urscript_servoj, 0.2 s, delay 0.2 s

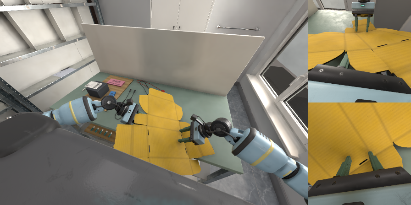R joints 63 35 -73 98 -95 55 -42, 419 -26 885, -4 66 -75, 100 5 -1, 52. L joints 43 62 -49 113 -73 46 -72, 399 176 953, 14 -82 -55, -98 -3 -20, 42. Torso joints 499. Base. Camera 113 28 1426, 66 23 -71, 33 -94 0
servoj([1.1076, 0.6034, -1.2763, 1.7177, -1.6495, 0.9545, -0.7319]) # right
rq_move(135) # right
servoj([0.7511, 1.0762, -0.8592, 1.9759, -1.2740, 0.8087, -1.2519]) # left
rq_move(157) # left
set_torso([0.499])
set_base([0.000, 0.000, 0.0000])

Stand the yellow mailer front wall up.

servoj([1.1234, 0.5947, -1.2745, 1.6834, -1.6176, 0.9817, -0.7652]) # right
rq_move(139) # right
servoj([0.7293, 1.1217, -0.8891, 2.0565, -1.3138, 0.7270, -1.2363]) # left
rq_move(108) # left
set_torso([0.497])
set_base([0.000, 0.000, 0.0001])
